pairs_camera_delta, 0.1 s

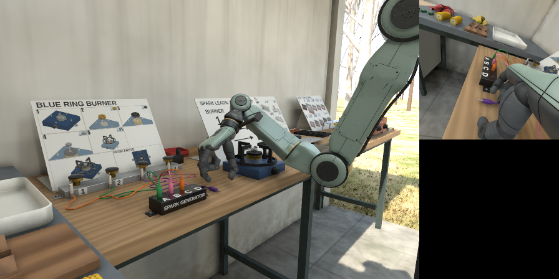R 31 117 819, 10 99 -11, -86 3 -50, 39, tips 20 16 140, 20 97 141, 8 52 89, -13 49 80. Camera 1152, 0 -99 -17

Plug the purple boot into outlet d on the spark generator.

position x=-1 y=+17 z=+1 rotation rx=-0.7 ry=+0.3 rz=-3.7 grip=+1 thumb thumb_x=+0 thumb_y=+0 thumb_z=+0 index index_x=+0 index_y=+0 index_z=-1 middle middle_x=+0 middle_y=+0 middle_z=+0 ring ring_x=+0 ring_y=+0 ring_z=+0
